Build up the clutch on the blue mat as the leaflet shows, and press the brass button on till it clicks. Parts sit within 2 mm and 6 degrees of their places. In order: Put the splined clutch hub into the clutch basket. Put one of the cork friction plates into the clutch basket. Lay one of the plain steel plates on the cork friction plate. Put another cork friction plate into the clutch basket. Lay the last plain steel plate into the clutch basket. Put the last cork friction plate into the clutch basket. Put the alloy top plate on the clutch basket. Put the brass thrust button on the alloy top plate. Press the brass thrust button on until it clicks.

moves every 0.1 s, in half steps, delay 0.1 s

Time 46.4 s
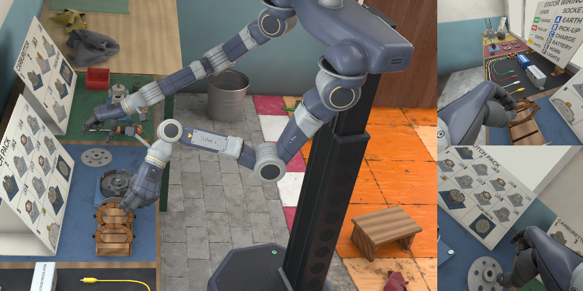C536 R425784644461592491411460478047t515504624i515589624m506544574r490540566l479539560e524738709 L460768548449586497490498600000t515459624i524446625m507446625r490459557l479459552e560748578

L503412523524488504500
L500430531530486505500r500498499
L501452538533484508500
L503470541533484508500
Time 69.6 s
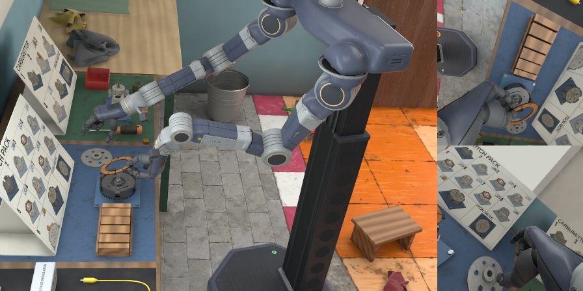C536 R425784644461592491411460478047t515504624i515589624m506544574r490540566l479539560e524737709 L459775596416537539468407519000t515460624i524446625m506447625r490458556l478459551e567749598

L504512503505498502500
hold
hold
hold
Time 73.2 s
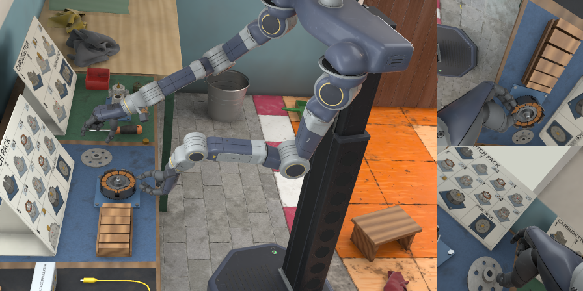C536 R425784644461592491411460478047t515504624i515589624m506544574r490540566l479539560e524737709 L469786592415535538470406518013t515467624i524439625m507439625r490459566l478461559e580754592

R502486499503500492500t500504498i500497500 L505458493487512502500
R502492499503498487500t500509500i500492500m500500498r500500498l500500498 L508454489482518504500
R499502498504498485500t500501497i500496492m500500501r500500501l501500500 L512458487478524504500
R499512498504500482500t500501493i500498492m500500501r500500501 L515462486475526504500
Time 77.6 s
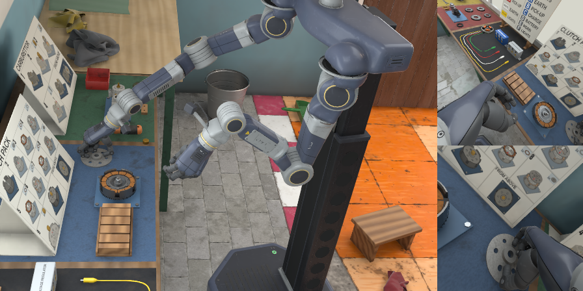C536 R424807645500600500404500473028t516518607i516576607m506544574r490540566l479539560e507726697 L490751571452570553533459585013t515467624i524439625m507439625r490459566l478461559e581756586

hold
Ri501495500
Ri501495500
R502500499i501495500
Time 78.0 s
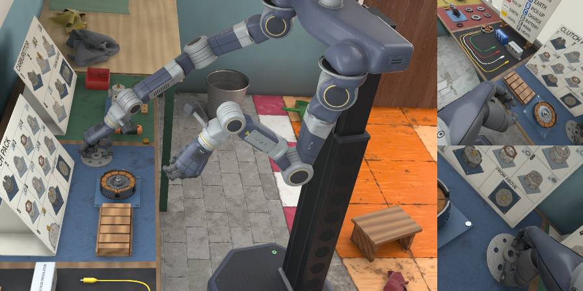C536 R425807645500600500404500472019t517523607i517570608m506544574r490540566l479539560e507726698 L490751571452570553533459585013t515467624i524439625m507439625r490459566l478461559e581756586

Rt500500499i500499499
R504502498t500504498i500497498m500500498r500500498l500500498
Rt500507498i500495498m500500497r500500497l501500497
Ri501494498m500500497
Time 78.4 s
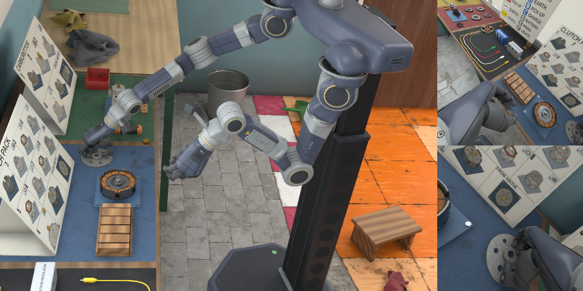C536 R425807645500600500404500472018t517523606i517569607m506544573r490540565l479539559e507726697 L490751571452570553533459585013t515467624i524439625m507439625r490459566l478461559e581756586

Rt500508498i501492498m500500497r500500497l501501497
R502502499m500500497r500500497
Rm500500497l500500498
Rm500500497r500500497l500500498
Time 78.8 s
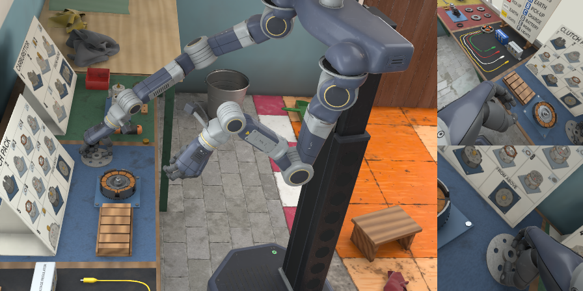C536 R425807645500600500404500472018t517524606i517569607m506544569r490540561l479540555e507726697 L490751571452570553533459585013t515467624i524439625m507439625r490459566l478461559e581756586

hold
Rt501508498m500500497r500501497l500501498
hold
R503498501m500500497l500501498
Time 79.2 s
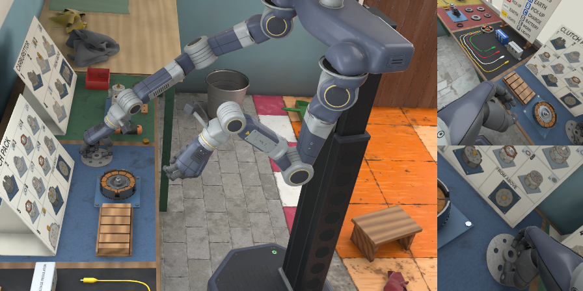C536 R425807645500600500404500472018t517524606i517569607m506544566r490540558l479540553e507726697 L490751571452570553533459585013t515467624i524439625m507439625r490459566l478461559e581756586

R502486499m500501498r499501498
R504470496
R512448483
R521434470500498500500t500508497m500501499r500502499l500501499
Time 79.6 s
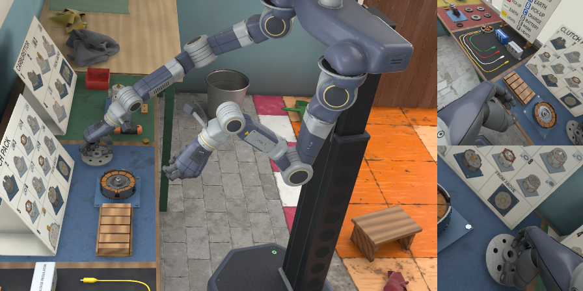C536 R425803644500600500404500472018t517524607i517568608m506545563r490541556l478541551e507726699 L490752571452570553533459585013t515467624i524439625m507439625r490459566l478461559e581756586

R532432448500496500500e489482505
R539440431502496499500e485482492
R543452420502496499500e485488479
R546460417500496500500e485492470
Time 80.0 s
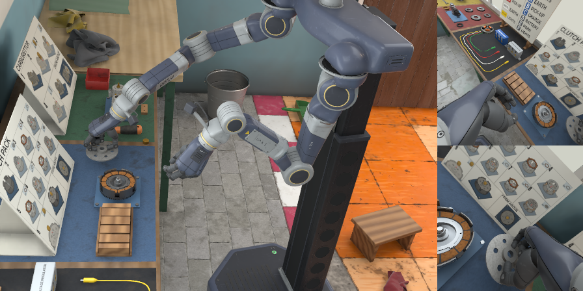C536 R432790632500600500405500470018t517524607i517569608m506546563r490543556l478542551e506723701 L490751571452570553533459585013t515467624i524439625m507439625r490459566l478461559e581756586

R549468415500496500500e486494462
R551478414499494498500e487496455
R551492414499494498500e489500447
R546508421500494500500e493504445
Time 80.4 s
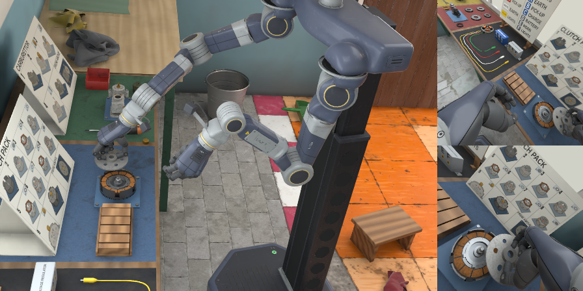C536 R443784613501600500406500466018t517524607i517569608m506546563r490543556l478542551e503721693 L490751571452570553533459585013t515467624i524439625m507439625r490459566l478461559e581755586

R531526446
R517532471500498500500
R509520491
hold
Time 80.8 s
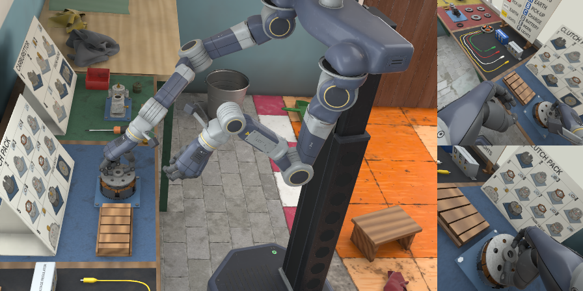C536 R449790602501600501407501464018t517524607i517569608m506546563r490543556l478542551e503723684 L490752571452570553533459585013t515467624i524439625m507439625r490459566l478461559e581756586

hold
hold
R502498499
R500500500
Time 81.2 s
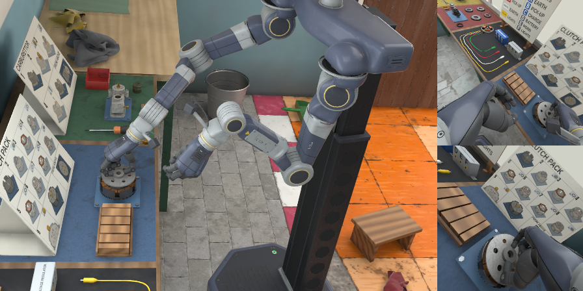C536 R449790602501600500407501464018t517524607i517569608m506546563r490543556l478542551e503724684 L490751571452570553533459585013t515467624i524439625m507439625r490459566l478461559e581756586

R498502501499498503500
R499506503
R501508502500500500500
R503508501
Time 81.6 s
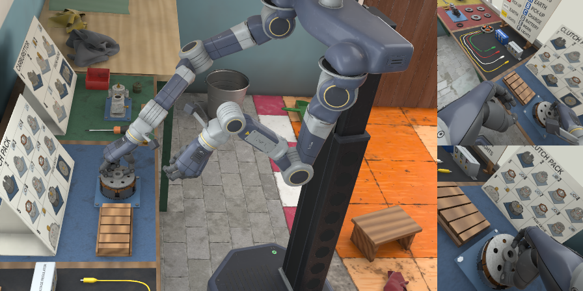C536 R448791603500600500407500463018t517524607i517569608m506546563r490543556l478542551e503724684 L490752571452570553533459585013t515467624i524439625m507439625r490459566l478461559e581756586

R503508501
R503508501
R503508501
R503510501
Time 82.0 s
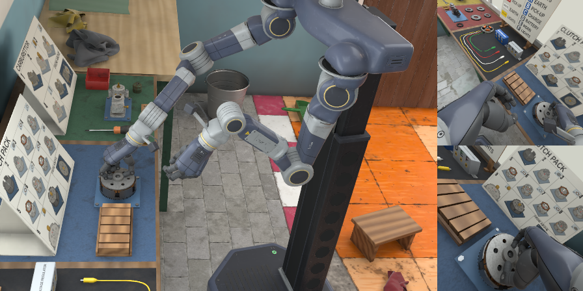C536 R448793602500600500407500463018t517524607i517569608m506546563r490543556l478542551e504725683 L490751571452570553533459585013t515467624i524439625m507439625r490459566l478461559e581756586

R502510499
R502508499
R502506499
hold
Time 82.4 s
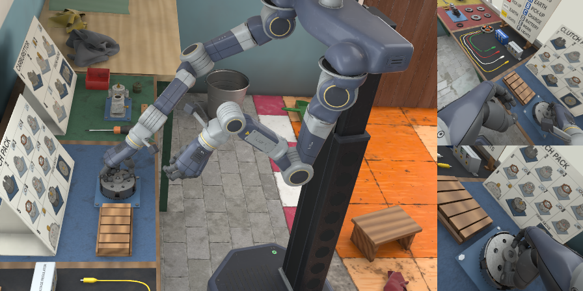C536 R448796603500600500407500463018t517524607i517569608m506546563r490543556l478542551e505726683 L490751571452570553533459585013t515467624i524439625m507439625r490459566l478461559e581756586

hold
Rt501507497
Rt500504499i500496499
R503498501t500499500i500500501
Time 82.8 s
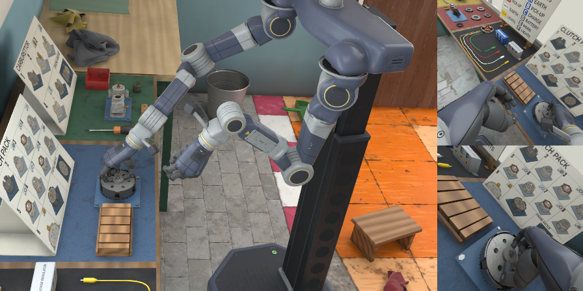C536 R448796603500600500407500463019t517524607i517569608m506546563r490543556l478542551e505726682 L490751571452570553533459585013t515467624i524439625m507439625r490459566l478461559e581756586

Rt500498500i500502500
Rt500497500i500503500
R503498501t499496500i499504499
R501496502i499504500
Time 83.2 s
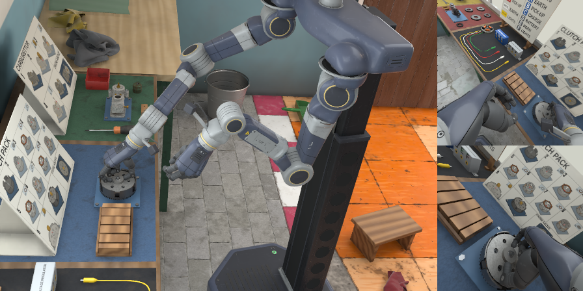C536 R448796602500600500407500463022t517521607i517571608m506546563r490543556l478542551e505726683 L490752571452570553533459585013t515467624i524439625m507439625r490459566l478461559e581756586

R500490500m500499502r500499501l500499501
R500480500m500499505r500499502
R503470501m500500506r500498506l500499504
R503462501m500500506r500499505l501497505e488482508
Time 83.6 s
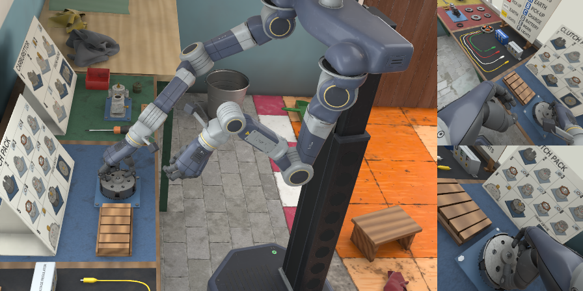C536 R448793602500600500407500463026t516519607i516574608m506544566r490542557l478541551e504725683 L490751571452570553533459585013t515467624i524439625m507439625r490459566l478461559e581756586

R503460501m500500506r500499503l501498506
R503464501m500499505r500498503l501499504
R503478501r500498503l500501503
Rm500499502r500499503l500500502
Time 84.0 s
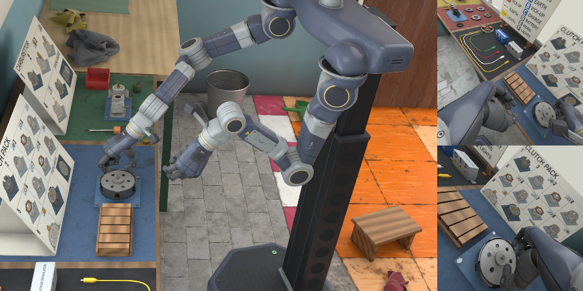C536 R448785602500600500407500463026t516519607i516574608m506544573r490540562l479539558e502722685 L490751571452570553533459585013t515467624i524439625m507439625r490459566l478461559e581756586

hold
Rr500501501
Rr500501501
Rt501499503i500504505m500500504
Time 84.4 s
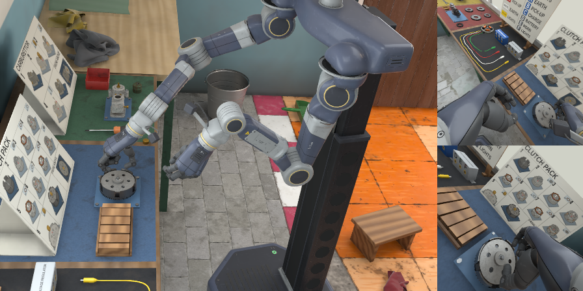C536 R448785603500600500407500463025t516519607i516574608m506543574r490540565l478539559e502722685 L490751571452570553533459585013t515467624i524439625m507439625r490459566l478461559e581756586

Rt502492512i501513514m499505522
Rt503481516i503524516m499528543
Rt498473512i504526510m500552544r500500501
Rt499477505i505514503m501553528
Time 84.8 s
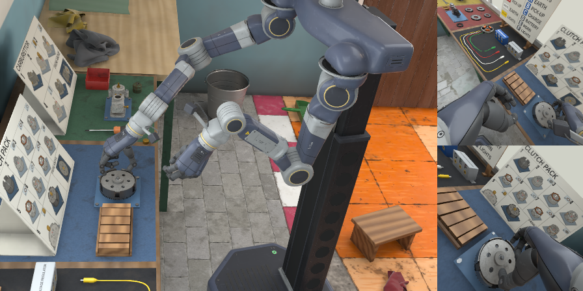C536 R448785603500600500407500463054t518506621i518594624m505556608r490540565l478539559e502722685 L490751571452570553533459585013t515467624i524439625m507439625r490459566l478461559e581756586

Rt498488501i505504501m502538509
Rt499495500i504502500m501518501
hold
Rt499501500i501499500m500500499
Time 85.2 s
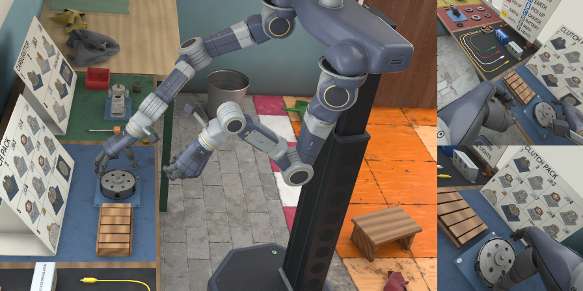C536 R448785603500600500407500463096t516489623i523605625m506605626r490540566l478539559e502722685 L490751571452570553533459585013t515467624i524439625m507439625r490459566l478461559e581756586

R503494501497500504500m500498500
R504488503497500508500t500504501i500497500m500497500
R505486506496500511500t500507502i500502500
R507484510496500513500t500512503i500501500m500497501r500501498l501501499
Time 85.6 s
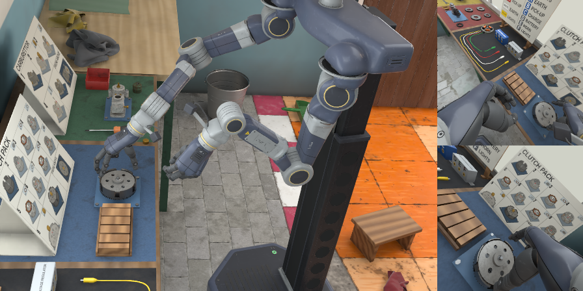C536 R448783603496600498407496463095t515491624i524598627m506603625r490540566l478539559e503723687 L490752571452570553533459585013t515467624i524439625m507439625r490459566l478461559e581756586

R508482521495500516500t500504501i500501499m500495500r500501500l501500500
R510482529494500519500t500503500i500498500r500500501
R513486536494498519500i500498499m500496499r500500501e525516550
R514488542494496519500t500501499i500497499m500495500e530516555
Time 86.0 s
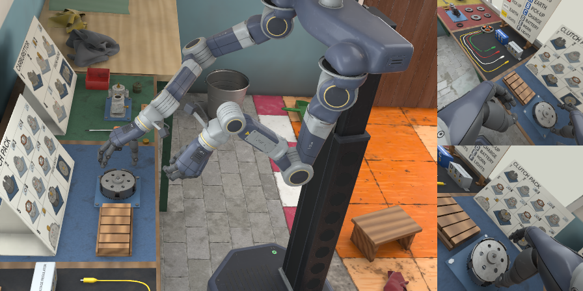C536 R449780608483598494409482464085t515498625i524599626m506598625r490540566l479539559e506726694 L490751571452570553533459585013t515467624i524439625m507439625r490459566l478461559e581756586

R516492550495494516500t500501499m500495500e537518560
R516494555496492513500t500502499i500495500m500495500e541514560
R516498555499492512500t500504500i500494500m500495500e540508558
R516500555500492509500t500505500i500494500m500495500e539504555
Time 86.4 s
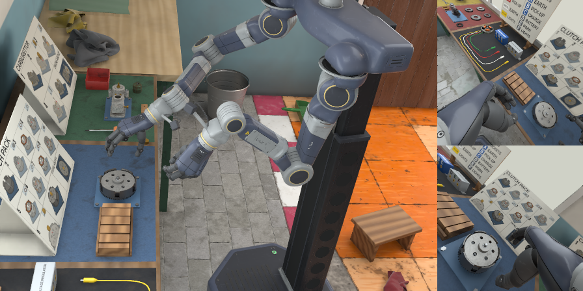C536 R452778619472595489413470460078t515500624i523594625m506592625r490541566l479539559e514730708 L490751571452570553533459585013t515467624i524439625m507439625r490459566l478461559e581756586

R514502555501494506500t500506500i500495500m500495500e538498553
R513504558500494504500t500502500i500499500m500499500e534490550
R514506555501492502500t500507500i500496500m500497500r500500499l500500499
R514506555503492501500t500505500i500495500m500495500r500499500l500500501
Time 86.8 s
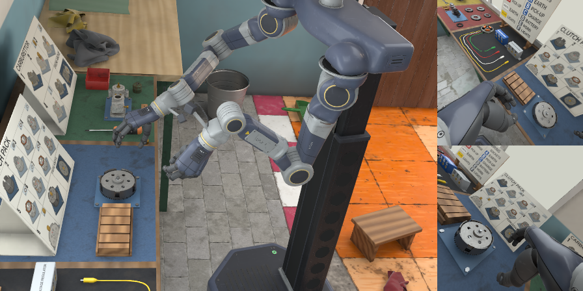C536 R454779631468594487417466456068t515505624i523589625m506588625r490541566l479539559e523729720 L490751571452570553533459585013t515467624i524439625m507439625r490459566l478461559e581755586

R514508555504494498500i500495500
R513510554504494496500t500504500i500495500m500495500l500500501
R513512554504494496500t500504500i500495500m500495500
R513512554504494494500t500504500i500495500m500495500r500501500
